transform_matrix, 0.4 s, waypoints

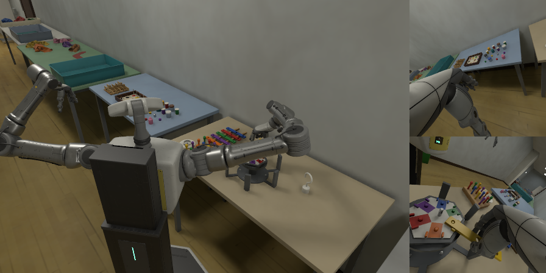R 486 -474 113, 1 1 -100, 18 98 1, 17, tips 16 36 134, 26 69 135, 7 68 135, -11 47 60. L 359 536 341, 0 0 -100, -100 0 0, 104, tips 9 10 133, 25 -112 135, 7 -113 135, -11 -113 131. Base. Camera -814 -416 952, 84 16 -52, 18 -98 -1
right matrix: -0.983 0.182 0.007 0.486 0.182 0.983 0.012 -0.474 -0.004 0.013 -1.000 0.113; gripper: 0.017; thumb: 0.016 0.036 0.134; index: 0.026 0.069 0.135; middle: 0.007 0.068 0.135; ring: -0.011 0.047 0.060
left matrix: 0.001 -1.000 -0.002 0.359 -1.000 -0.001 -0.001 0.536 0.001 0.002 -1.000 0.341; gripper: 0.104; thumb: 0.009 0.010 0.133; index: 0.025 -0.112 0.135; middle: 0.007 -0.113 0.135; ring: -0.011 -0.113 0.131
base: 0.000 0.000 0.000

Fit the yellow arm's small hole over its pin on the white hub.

right gripper: 0.019; thumb: 0.016 0.035 0.134; index: 0.025 0.070 0.135; middle: 0.006 0.070 0.135; ring: -0.011 0.046 0.060
